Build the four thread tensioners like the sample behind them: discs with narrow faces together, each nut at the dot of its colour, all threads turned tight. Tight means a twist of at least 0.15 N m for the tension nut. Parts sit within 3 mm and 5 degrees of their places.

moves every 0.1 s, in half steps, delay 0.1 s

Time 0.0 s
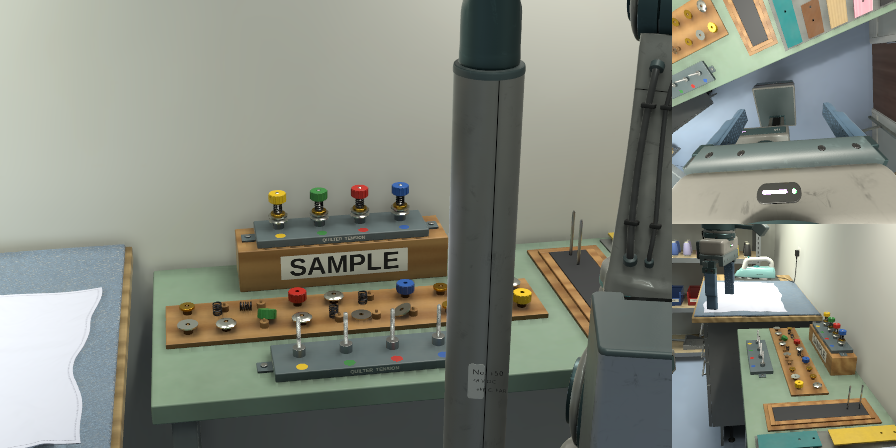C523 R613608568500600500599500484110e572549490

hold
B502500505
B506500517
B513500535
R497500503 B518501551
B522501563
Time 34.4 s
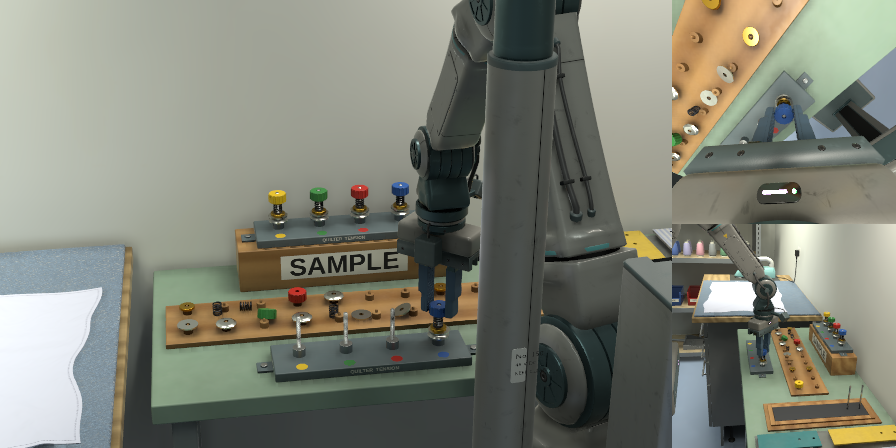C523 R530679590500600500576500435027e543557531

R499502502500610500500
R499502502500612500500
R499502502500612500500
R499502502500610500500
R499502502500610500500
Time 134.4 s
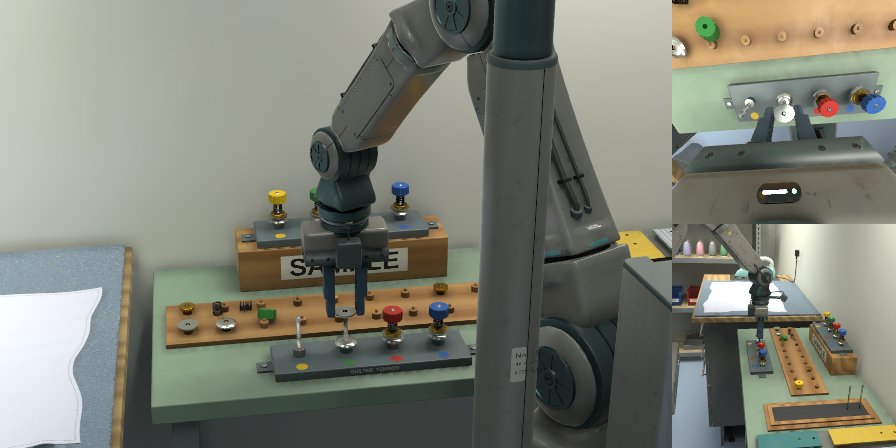C523 R498678586500600500599500513029e534559532

R500534500
R500534500
R500524500
R500514500
hold
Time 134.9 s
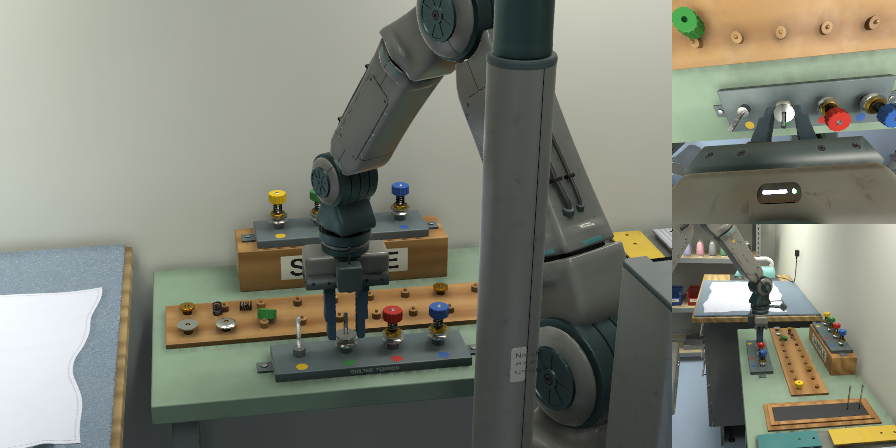C523 R498686586500600500599500513029e531562537

hold
hold
R500500500500500500510
R500500500500500500509
hold
hold
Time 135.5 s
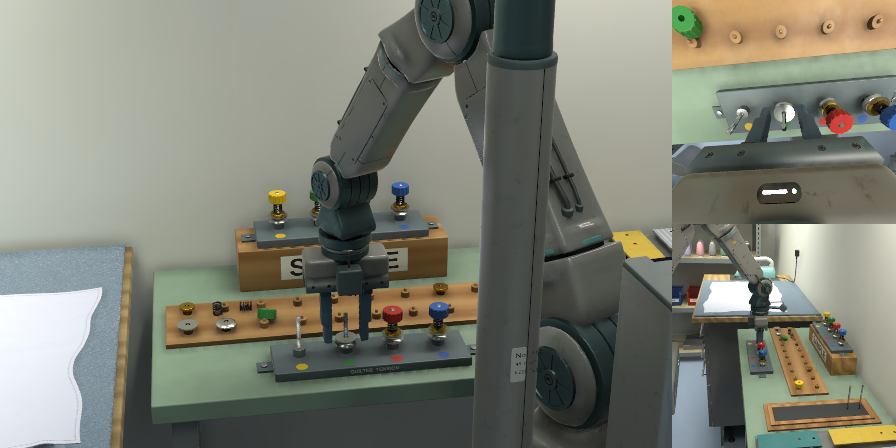C523 R498687586500600500599500513038e531563537

R501496510
R501488527
R508480547
R522474569
R536476577
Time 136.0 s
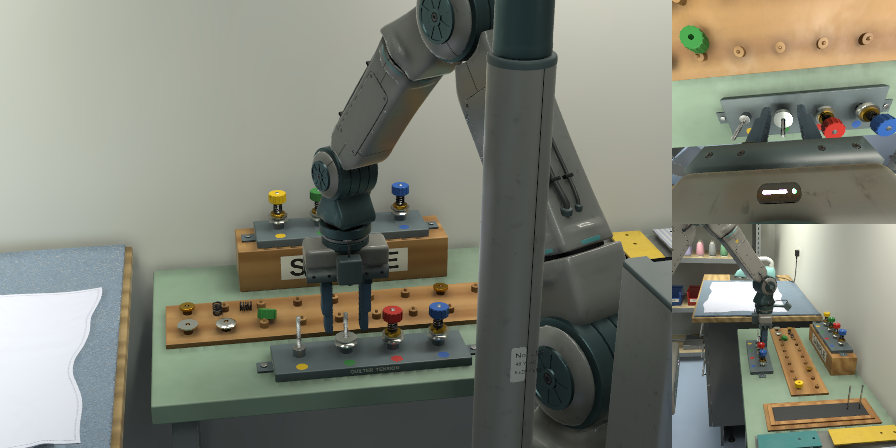C523 R498684591500600500599500513038e531563539

R549484576
R560490571
R566496566
R570502563
R572506562
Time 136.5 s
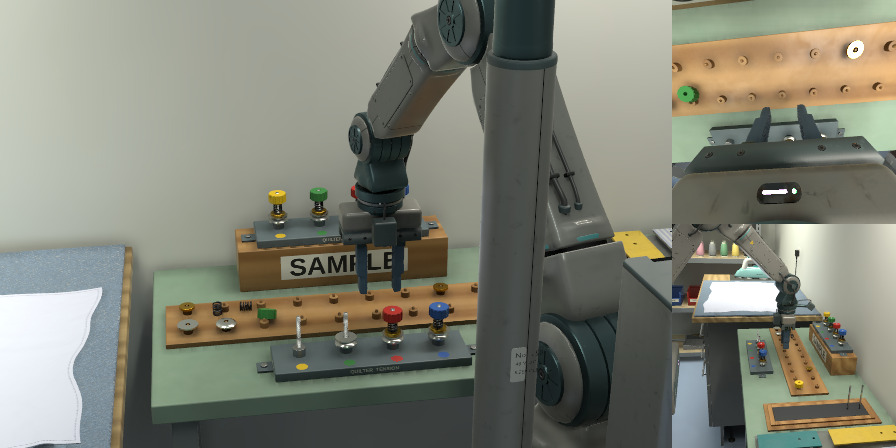C523 R512680611500600500599500513038e538567547

R571510560
R573512560
R563512554
R546512542
R527508526
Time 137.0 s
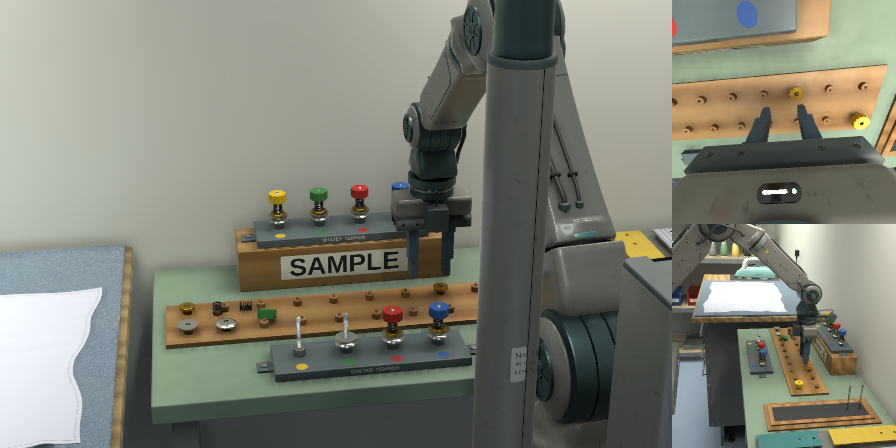C523 R531683627500600500599500513038e545573557

R511504512
hold
hold
hold
hold
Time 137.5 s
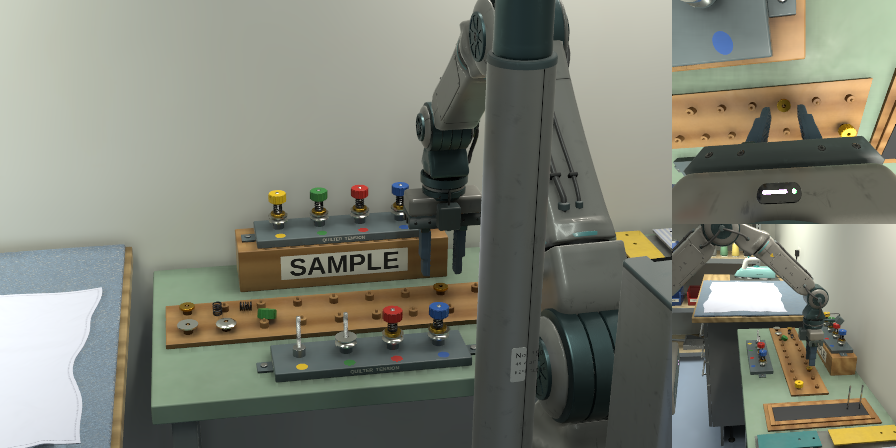C523 R535684631500600500599500513038e547575560

R500510498
R500520498
R500526500
R500524500
R500518500
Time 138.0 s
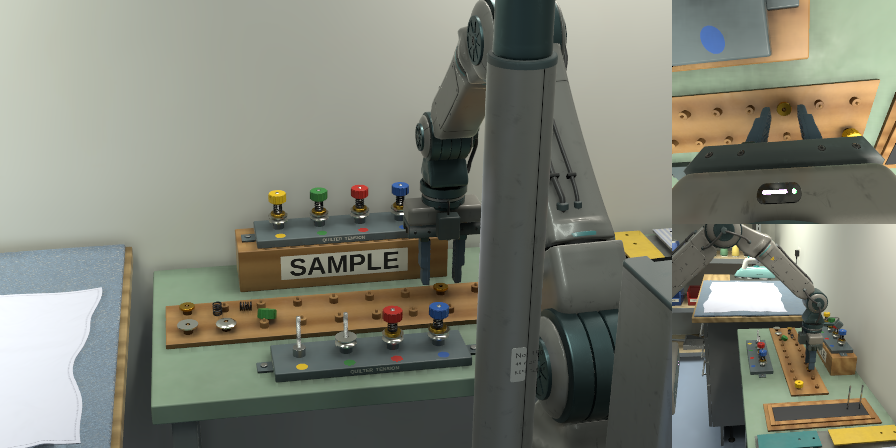C523 R535688631500600500599500513038e546576561

R500512500
hold
hold
R500498500500500500462
hold
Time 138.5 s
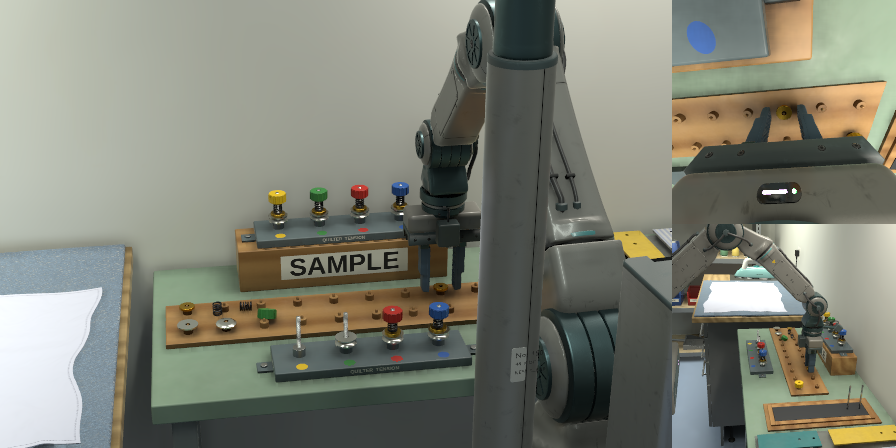C523 R535690630500600500599500513038e546578562

R500500500
hold
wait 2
R500484500
R497468497
R482458478
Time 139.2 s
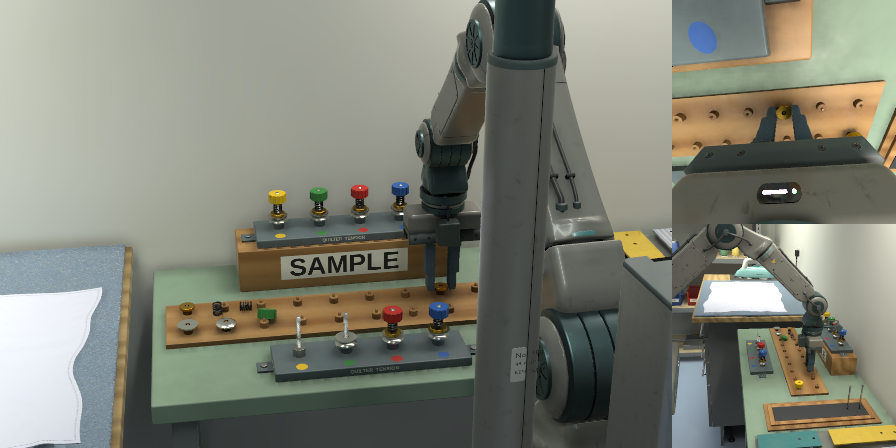C523 R535689631500600500599500513022e546577562

R464458456
R449460437
R440466427
R436474421
R436478419
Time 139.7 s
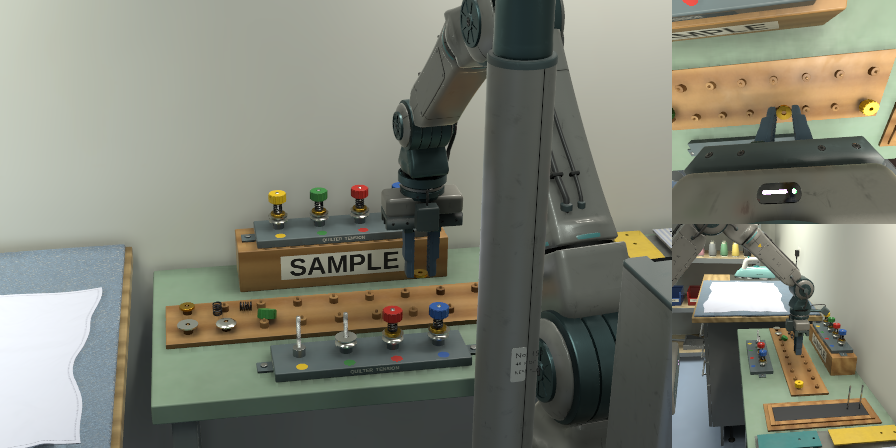C523 R524679618500600501599500513022e543567550

R436482419
R434486420
R433492418
R436496421
R449498437
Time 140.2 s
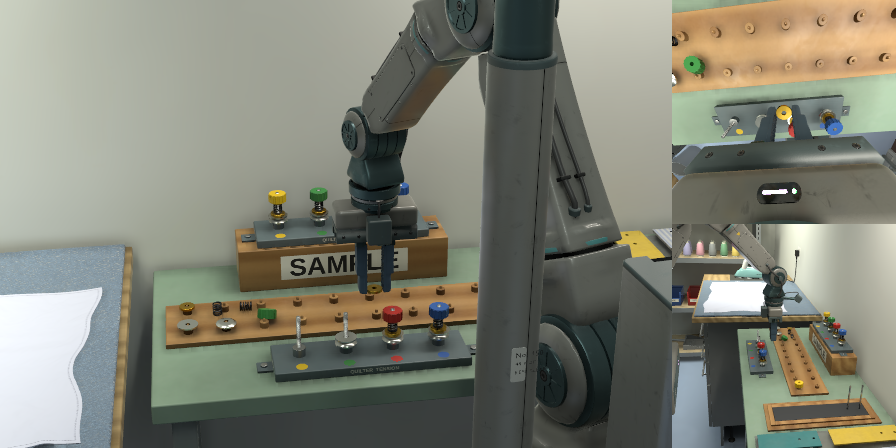C523 R506674596500600500599500513022e538560536

R464500456
R481502476
hold
hold
hold
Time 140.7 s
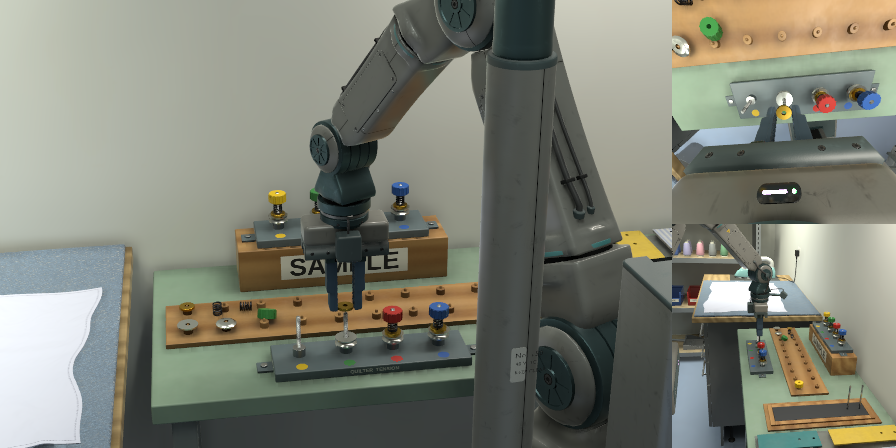C523 R498674586500600500599500513022e535558531

hold
R500504500
R500510500
R500514500
R500518500
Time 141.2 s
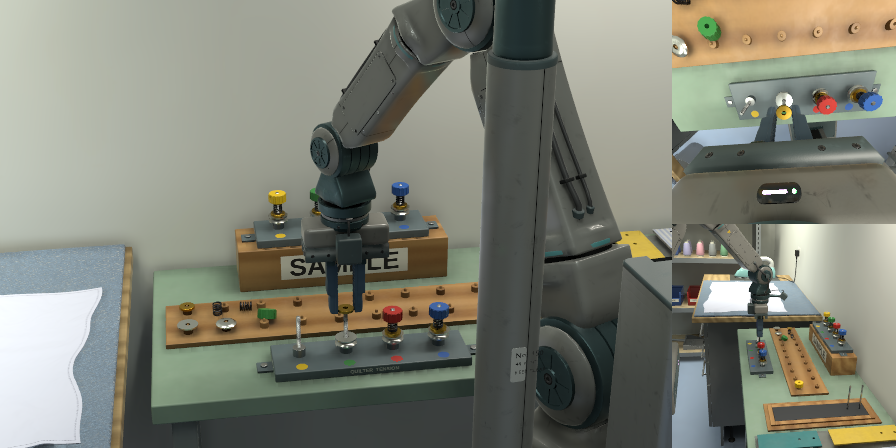C523 R498676586500600500599500513022e535558531

R500524500
R500528500
R500530500
R502528500
R500520500
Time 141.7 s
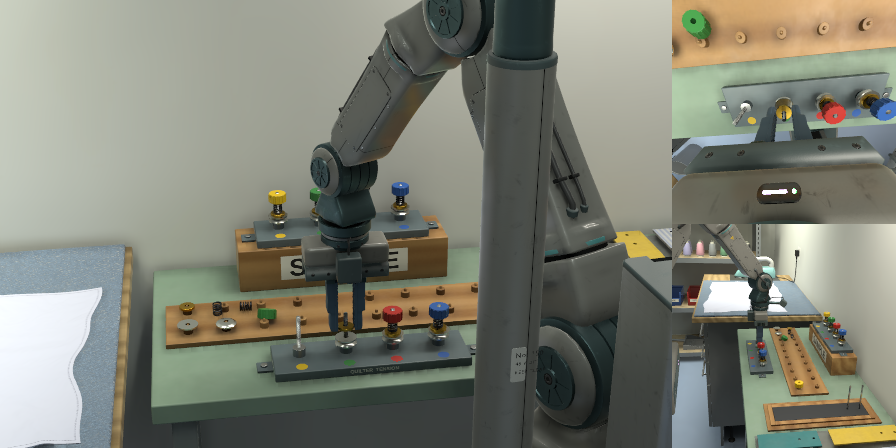C523 R498683586500600500599500513022e533561535

R500512500
R500506500
hold
R502500500
hold
R500500500500500500510
R500500500500500500509
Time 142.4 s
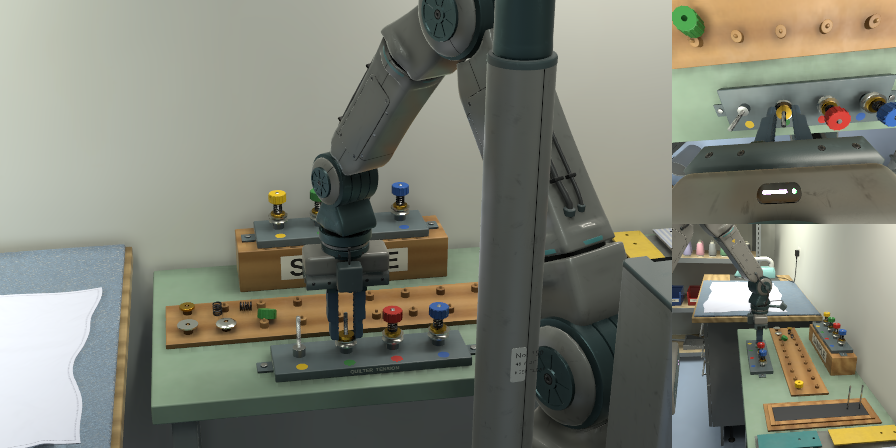C523 R498685586500600500599500513022e531562536

hold
hold
R500498502
R498496509497492497500
R494492516494482493500
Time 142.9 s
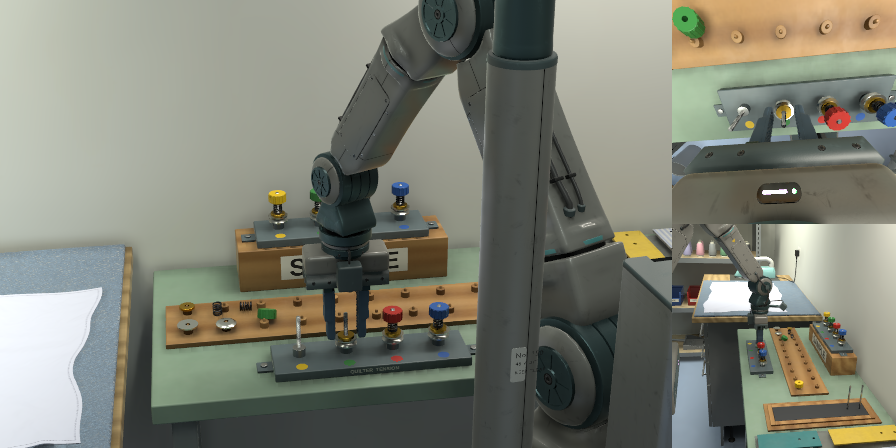C523 R498685586500600500599500514031e531562536

R486488526491474490500
R479488532491470490500
R474490534491468488500
R471494530491466488500
R468496529491466488500
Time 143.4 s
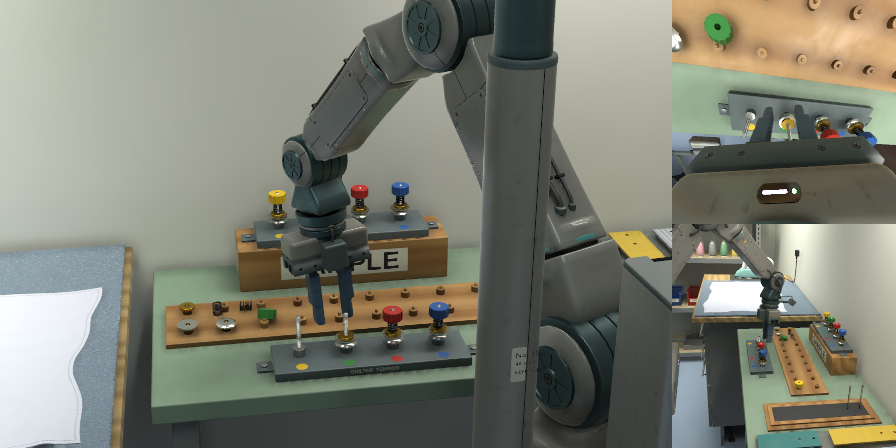C523 R493682594511599493591493540031e528567543

R466496527491466488500
R466498527489466488500
R465500525489466490500
R463502526491466490500
R463502524491466488500
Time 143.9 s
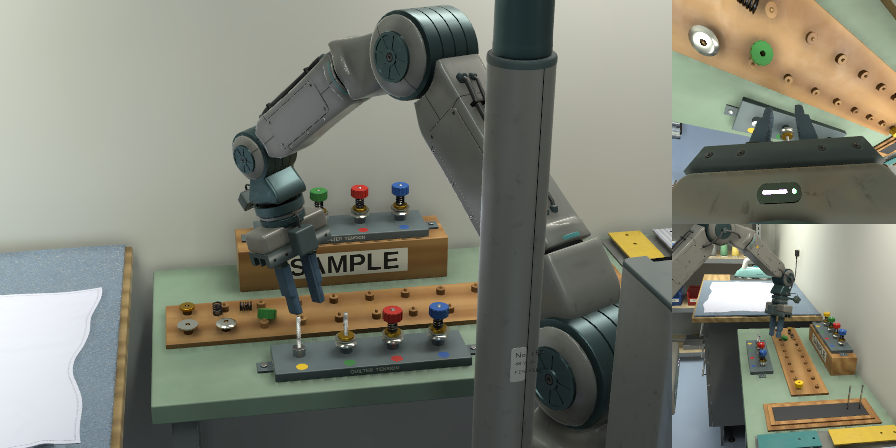C523 R483682601524596489573489568031e519577551

R463502524491468488500
R463502526491468488500
R463502524491466490500
R463504524491466490500
R465504525491466488500
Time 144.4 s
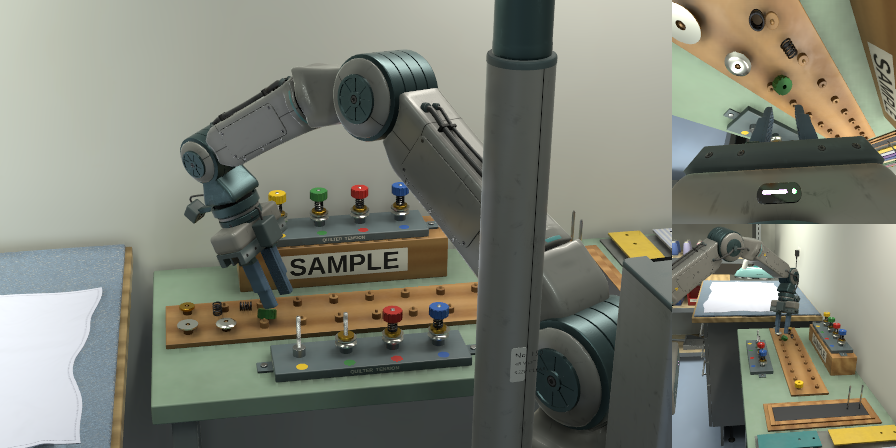C523 R473682608538592490547490588031e509591557

R463506526491466488500
R463506526491466488500
R463506526491466488500
R464508528491468490500
R464508528491468490500
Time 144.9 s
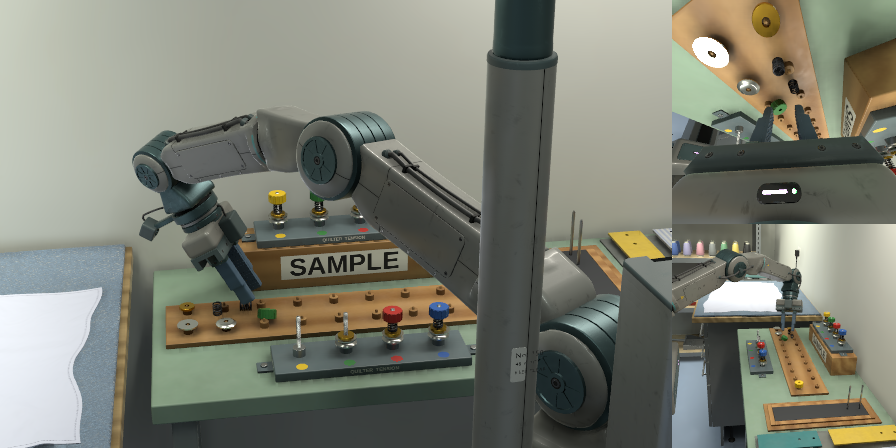C523 R463683615550586496516495599031e498610560

R471506524493472489500
R482504517496478493500
R492502508497488497500
R499498502500496498500
hold
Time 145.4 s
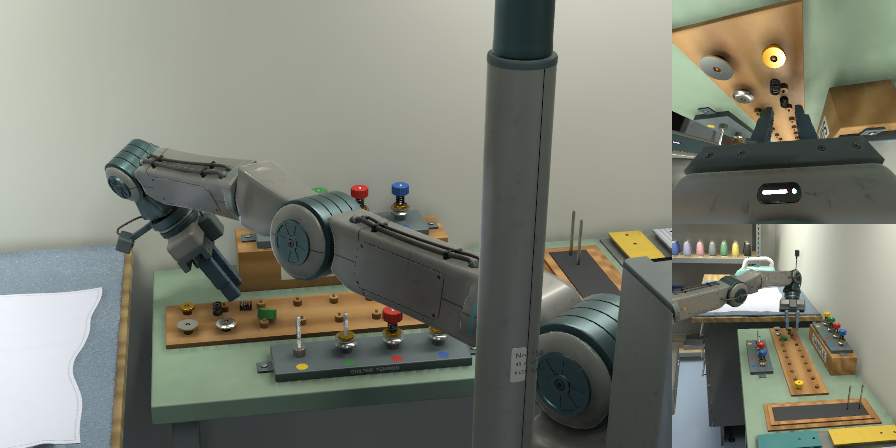C523 R457685619556583501496501600031e489636559

hold
R507510502
R513520503500502500500
R516522500
R514522498500502502500
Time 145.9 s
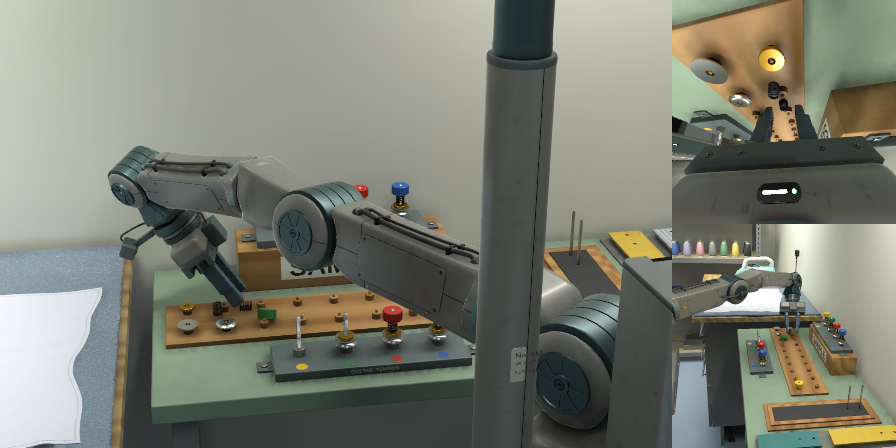C523 R459687620557582502497500600031e490633559

R510516499
R506510500500502500500
hold
R502502500
hold
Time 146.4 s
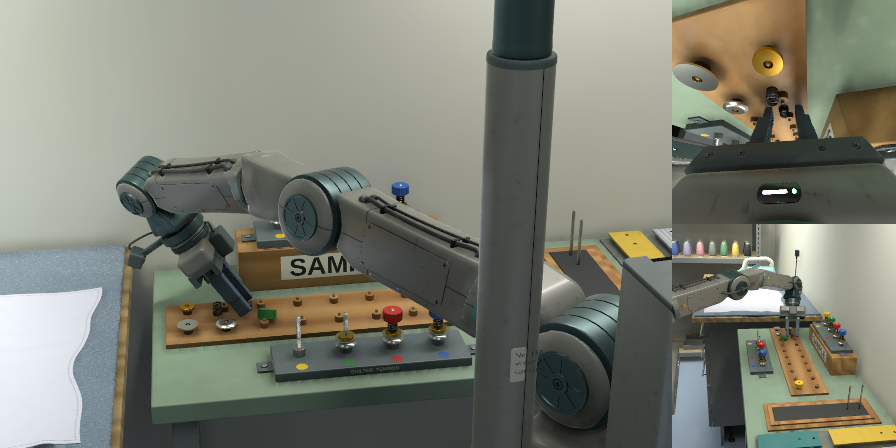C523 R461691620557582501498500600031e492628560

R500498500500500500469
R500500500
hold
hold
hold
hold
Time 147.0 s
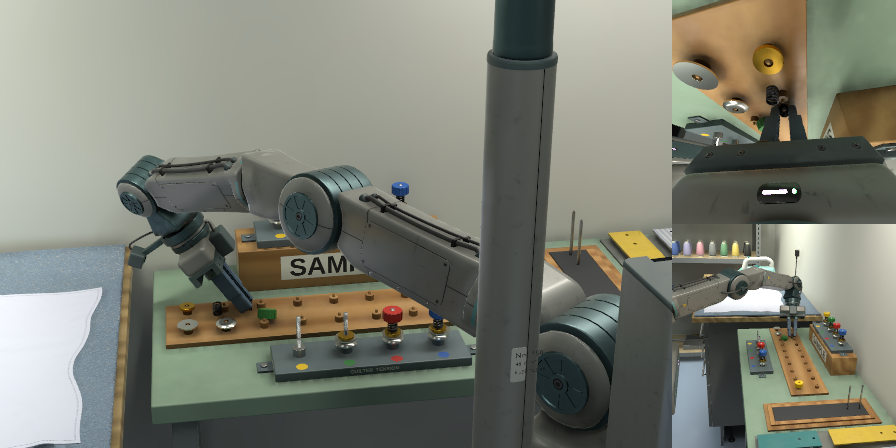C523 R461691620557582501498500600012e492628560

R500484500
R500470500500500502500
R501466498508508508500
R505472495518518514500
R508474492523524519500
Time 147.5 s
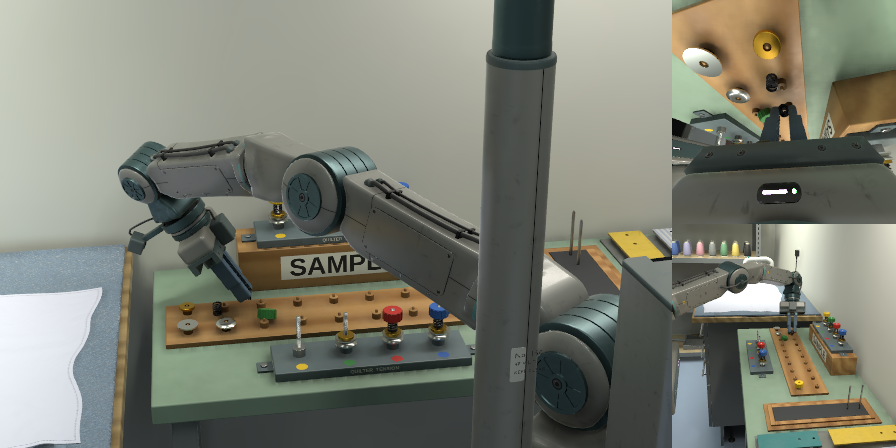C523 R461685619553585502502496600012e493622560

R511474487521524519500
R514476482521524519500
R516478481523524519500
R517480479523524519500
R519484479521522519500
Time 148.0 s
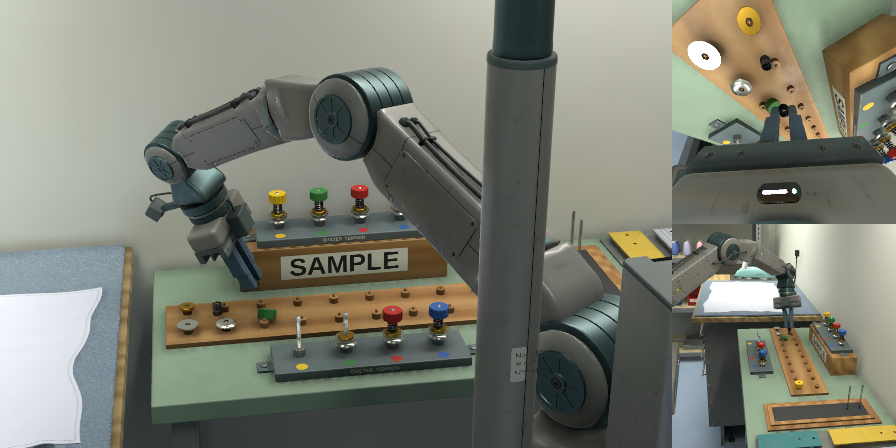C523 R465679615539591512527476593012e502596555

R521486478521522519500
R522488480521524519500
R522488480523524519500
R521490478523524519500
R521490478523524519500
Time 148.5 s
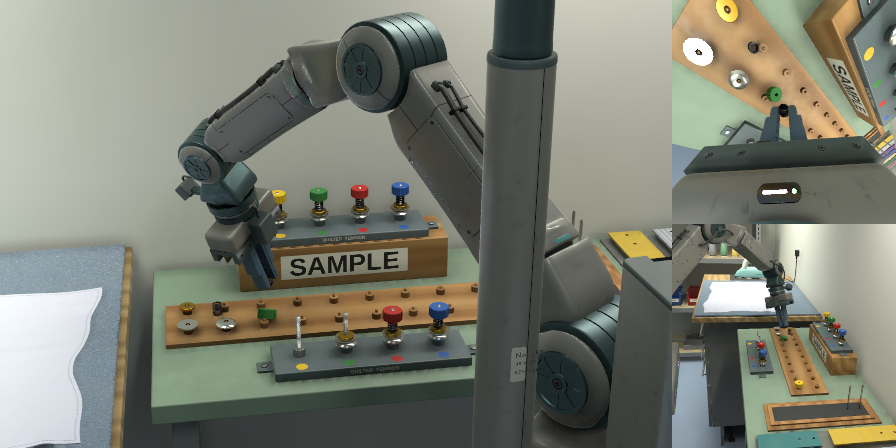C523 R471676610526593525552465578012e510578544

R521492478521522519500
R523494478521522519500
R523494478523524519500
R524494479523524517500
R524494479521524517500
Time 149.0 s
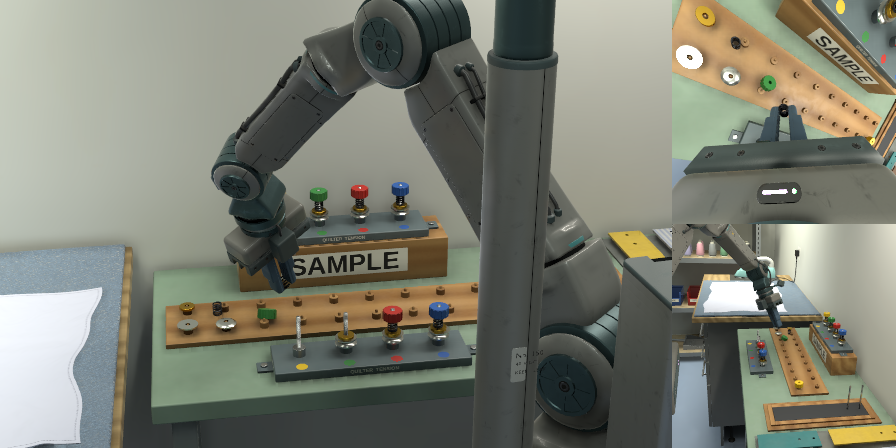C523 R477674604516590540573461556012e515567531

R525496477521524519500
R525496477523524519500
R525496477523524519500
R525498477523524519500
R526498479523524517500
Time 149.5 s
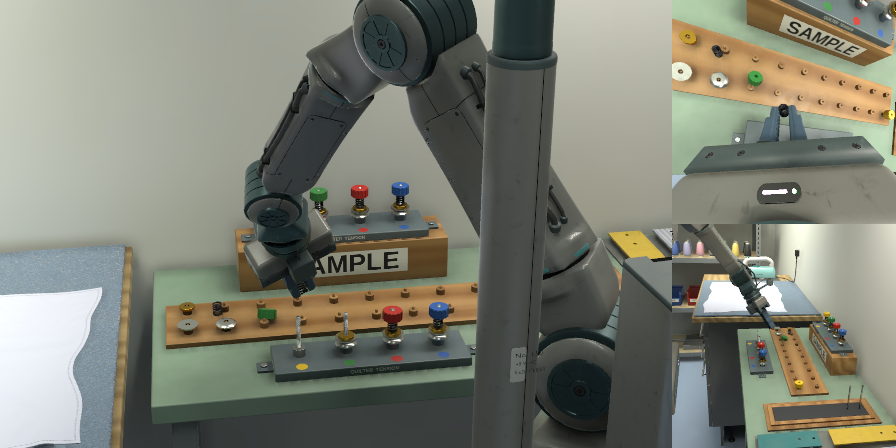C523 R483673597512582556589467530012e514562518

R526498479523524517500e480500447
R525500477523524519500
R527500477524524521500
R527500477523524519500
R528500478523526519500
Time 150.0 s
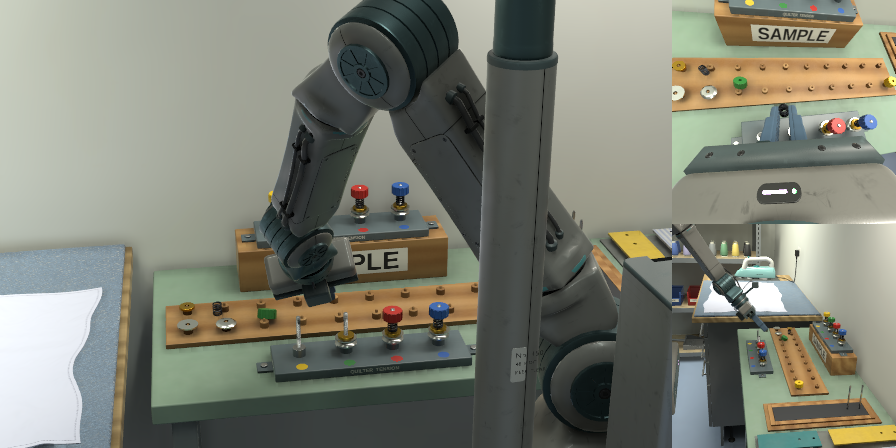C523 R490673591512570570598480504012e508563502

R528500478523526519500
R528502478521524519500e475518461
R522502482519520516500
R515502488516516513500
R509502494
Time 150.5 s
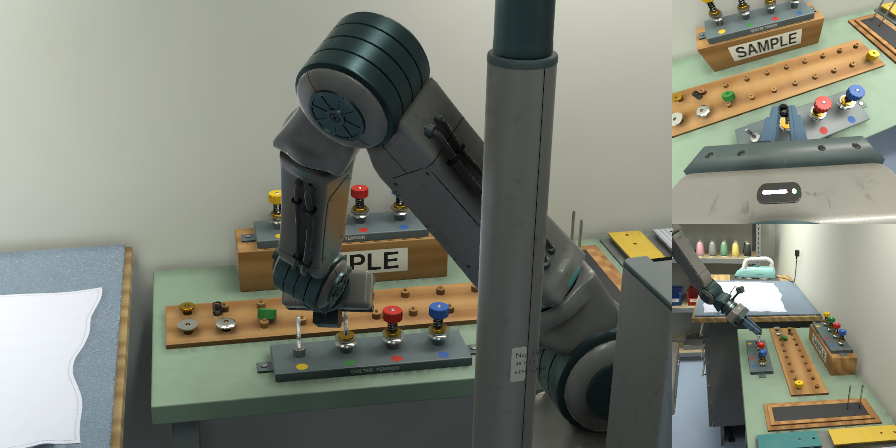C523 R497673586517558580598497481012e501567490

R504502499503504503500
R502500501
R500500500500500500500
hold
R500504500
R499510502
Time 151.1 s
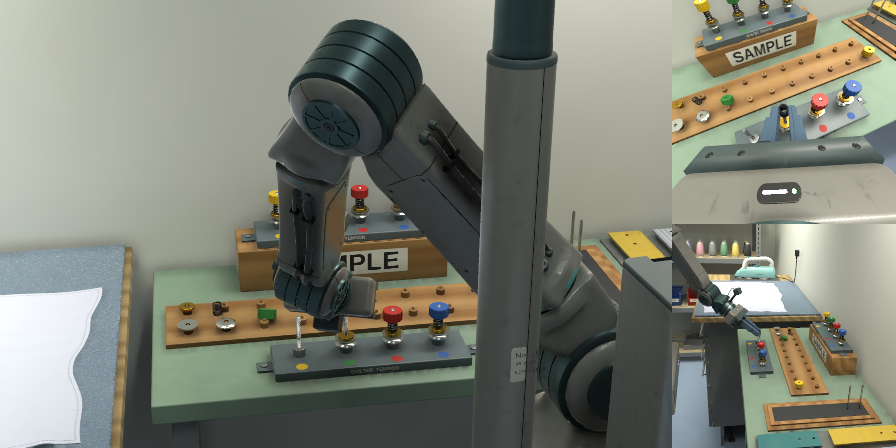C523 R497673585518556581598500478012e499569488

R499512502
R500510500
R500506500
hold
hold
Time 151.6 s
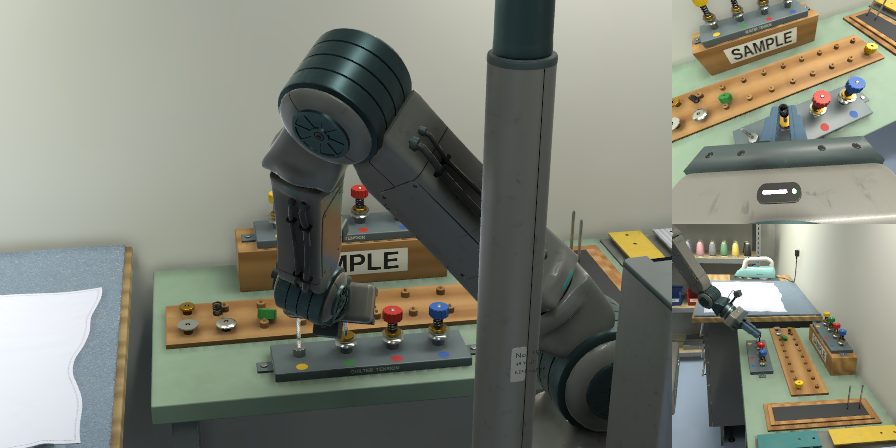C523 R497676586518556581598500478012e497571488

hold
R502522500
R502540500
R502534500
R502516500
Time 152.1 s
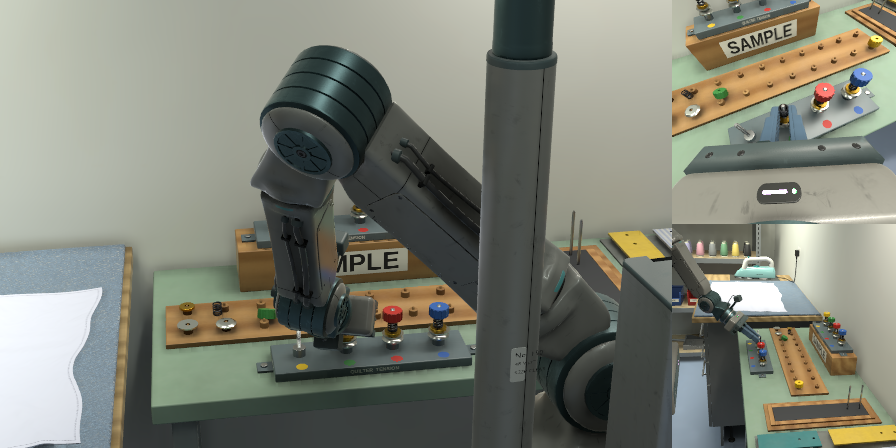C523 R497681586518556581598500478012e493575489

R502506500
hold
hold
hold
R500500500500500500529
hold
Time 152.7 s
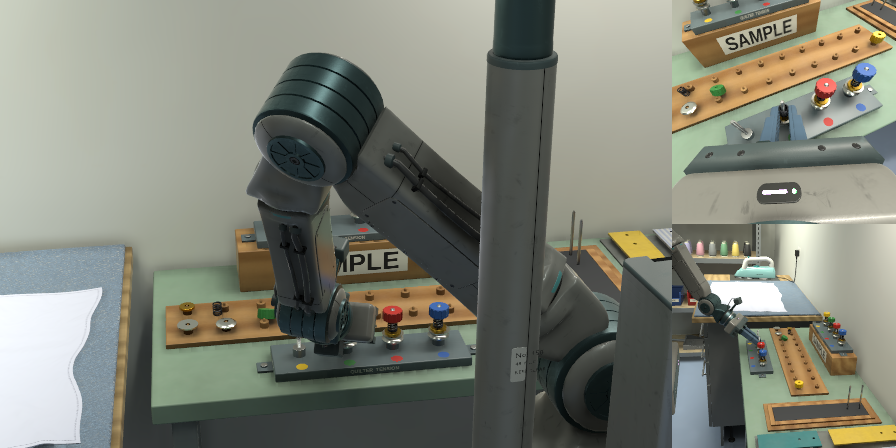C523 R497682585518556581598500479012e491576489

hold
hold
R500498502498500500500
R501496506492500502500
R503496514485500504500
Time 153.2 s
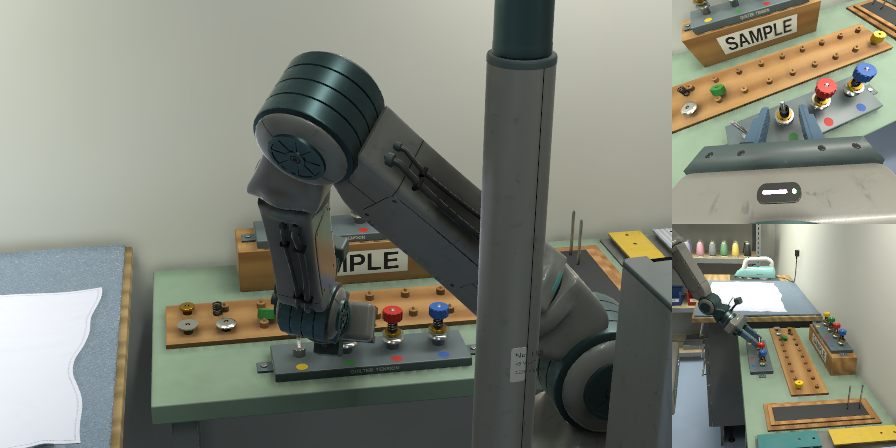C523 R497682586518557580598500479041e491576489

R502494522474500505500
R499492529469500506500
R494492533465500507500
R489492536465500507500
R484492535467500507500e584466600
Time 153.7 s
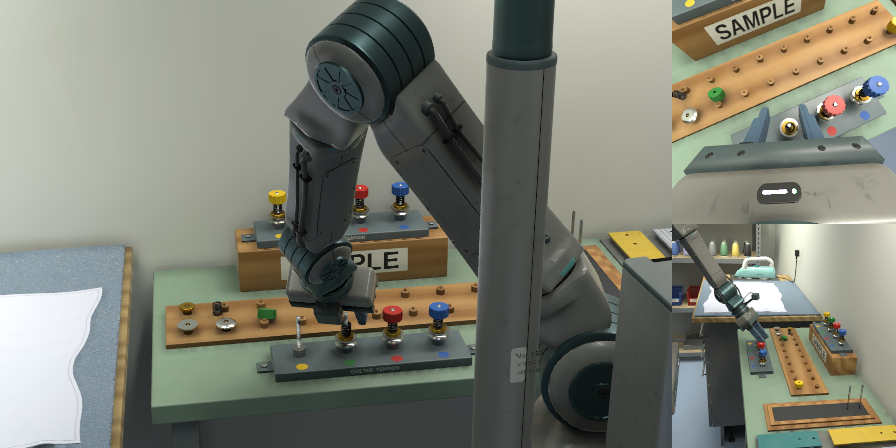C523 R497680593515577562597499478041e503566504

R481494530467498507500e568484586
R476498527465498507500e558496582
R474500529465500507500
R472502526463500508500
R467504523463500509500
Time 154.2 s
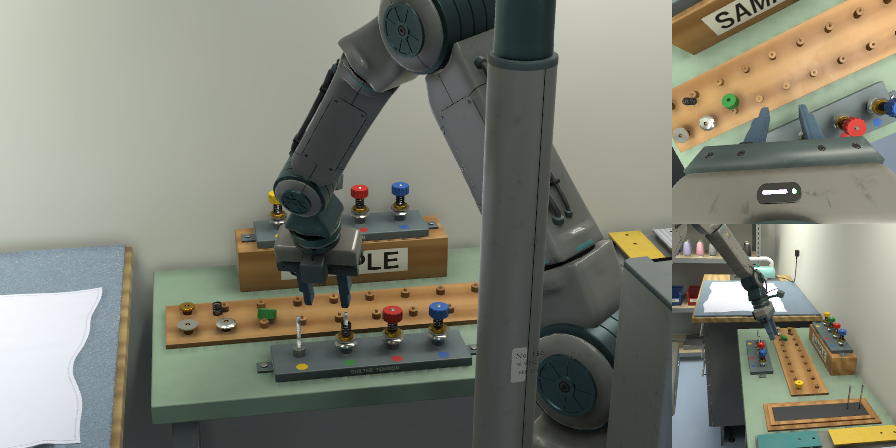C523 R491680601509593535598498478041e521562528

R466506521465500509500
R466508521465500507500
R464508520463500508500
R464510520463500509500
R466510519465500509500
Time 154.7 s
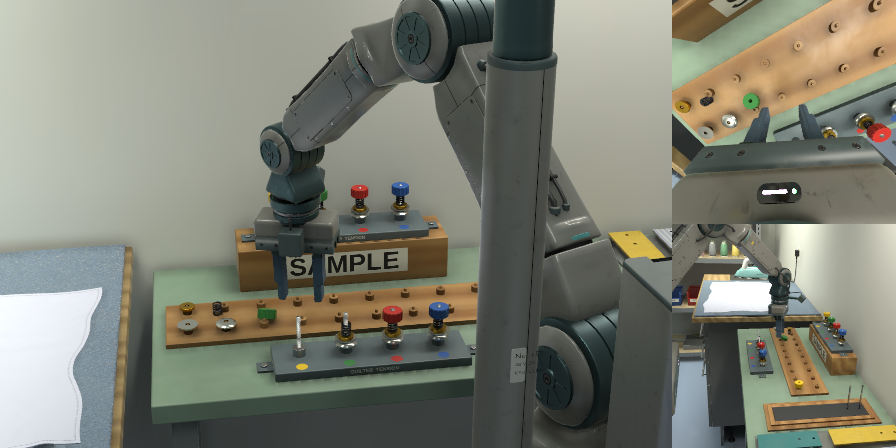C523 R481681607502600501598498478041e525572547

R466510519465500507500
R466510519465500507500
R466510519465500509500
R471508518469500508500
R481508515474500505500
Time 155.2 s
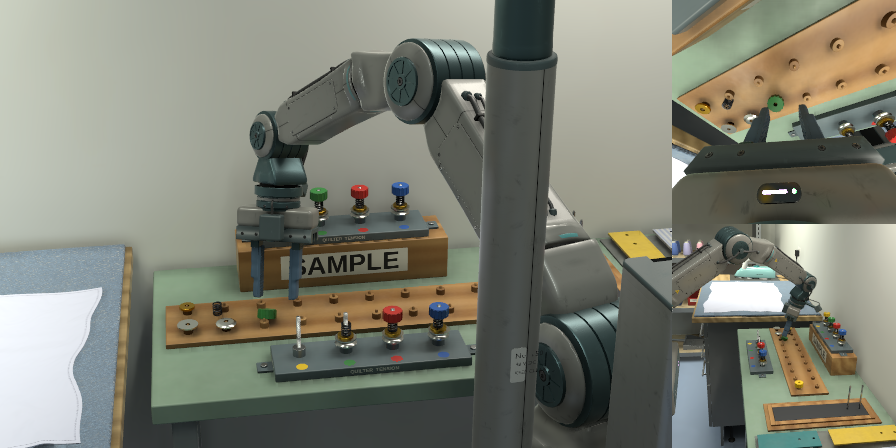C523 R472684612495595469598498479041e524590565

R490504509485500504500
R497502503
R500500500498500500500
hold
R500500500
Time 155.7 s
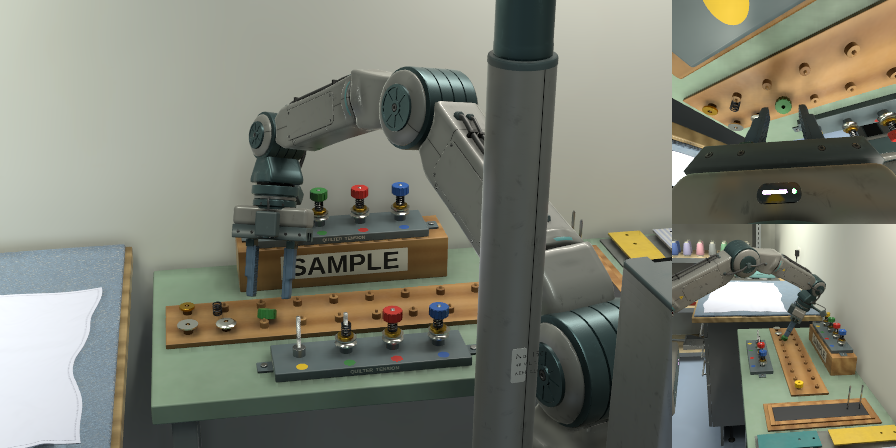C523 R470684614493591459598498479041e523600571

hold
R499506496502500500500
R498518492504500499500
R497524488504500499500
R499524488504500499500
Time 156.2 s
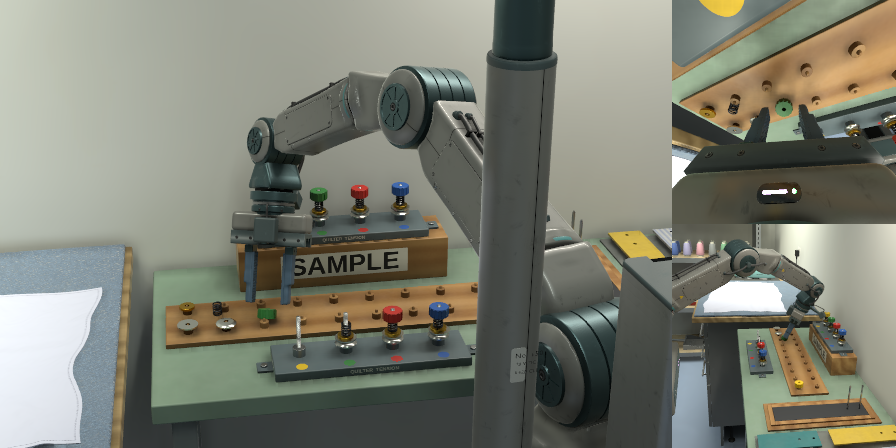C523 R469687612493592460598498479041e522600571

R498522492
R499514494
R501508496
hold
R500500500
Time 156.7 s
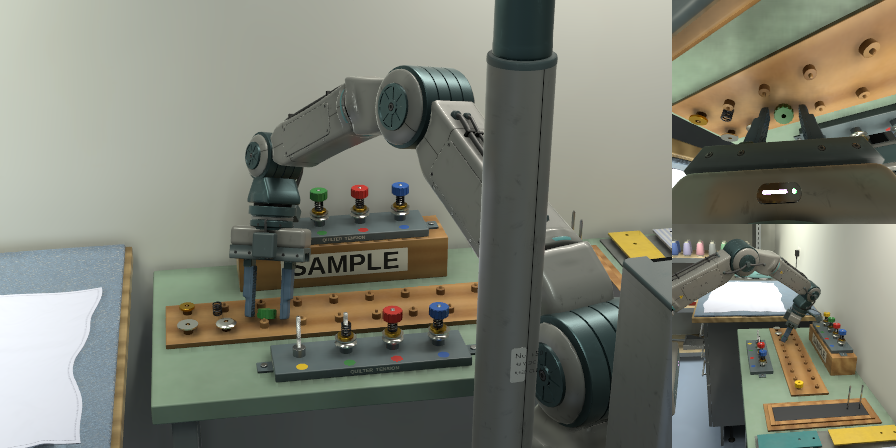C523 R469691610494592461598498479041e522600570

R498500500500500500460
R500500500500500500460
R500500500500500500474
hold
hold
hold
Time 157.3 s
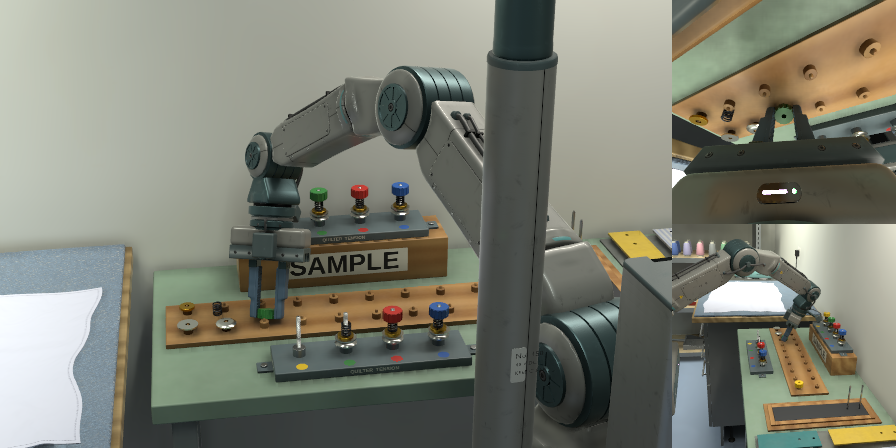C523 R469691611494592461598498479025e521600570

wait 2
R501484504
R505468503502498500500
R518456491510492499500
R532454473518486499500
R547452459523482500500
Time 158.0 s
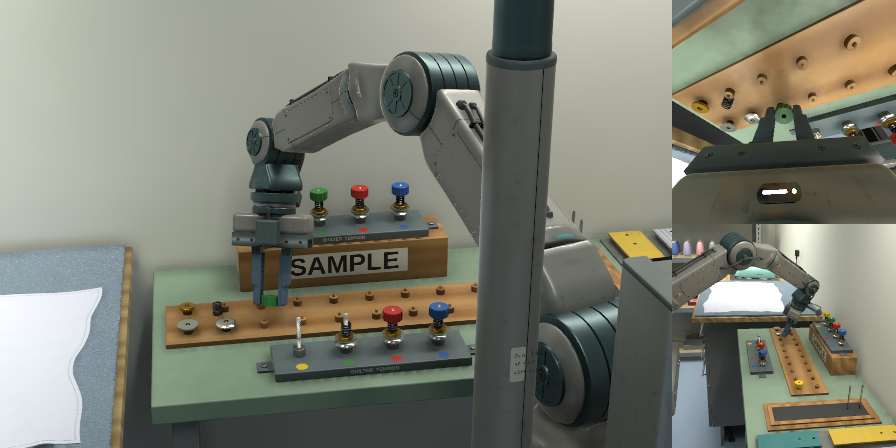C523 R471684610495594466599499483025e523595568

R557458450523480500500
R562466445523480500500
R563474440522480498500
R565482440522480498500
R566490442520480499500
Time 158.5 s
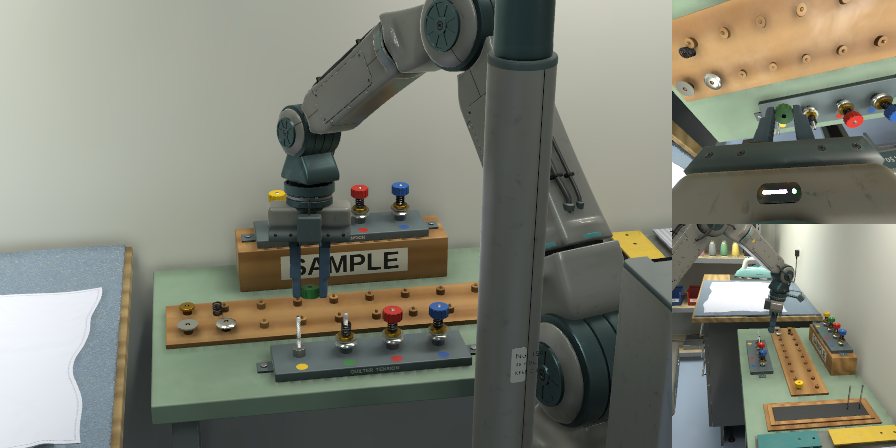C523 R487675595499599487600501502025e533569549

R554496451518484499500
R539500465515488500500
R518500483
R507500496502498500500
hold
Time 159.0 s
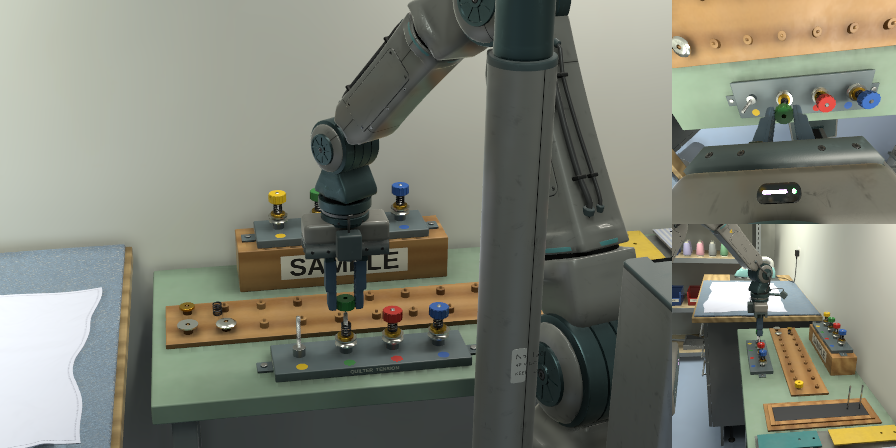C523 R498674586500600500599500513025e540558534

hold
hold
R500504500
R500510500
R500512500
R500512500
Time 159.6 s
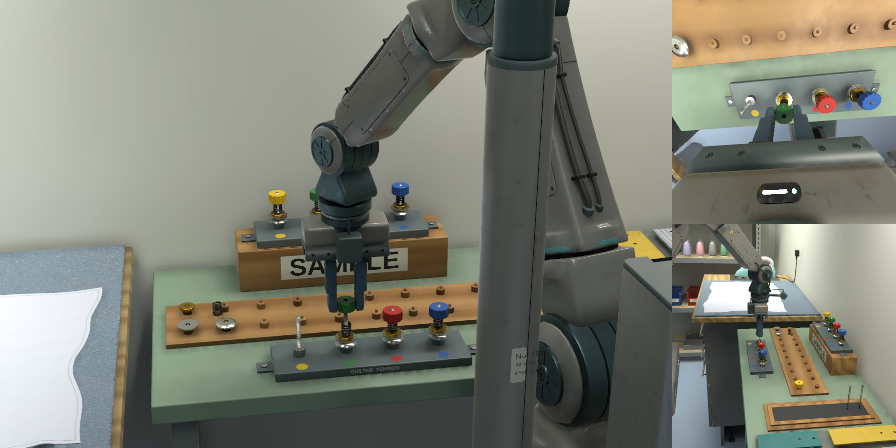C523 R498675586500600500599500513025e540559534

R500508498
hold
R500500500
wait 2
R500504500
R500510500
